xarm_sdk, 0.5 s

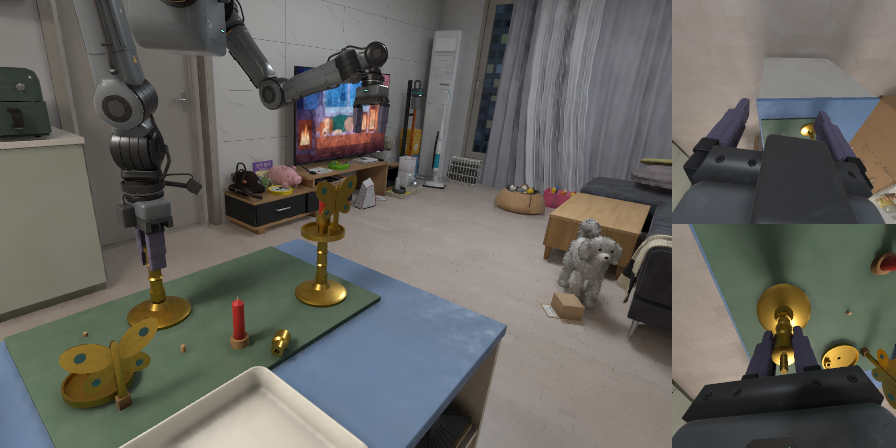R 77 -543 130, 0 -1 -100, 72 -69 1, 26. L 536 -19 332, -2 -17 -98, 61 -78 12, 94. Base. Camera 379 -1208 456, 6 94 -34, 100 -4 5
right.set_servo_cartesian([77.2, -543.1, 130.3, 179.6, 0.1, 46.0])
right.set_gripper_position(239)
left.set_servo_cartesian([536.1, -18.7, 331.8, 173.0, 7.1, 37.1])
left.set_gripper_position(850)
base.move(0.0, 0.0, 0.0)

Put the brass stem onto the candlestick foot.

right.set_servo_cartesian([77.4, -543.3, 129.1, 179.9, 0.1, 34.0])
right.set_gripper_position(1)
left.set_servo_cartesian([536.1, -18.9, 331.8, 173.0, 7.1, 37.1])
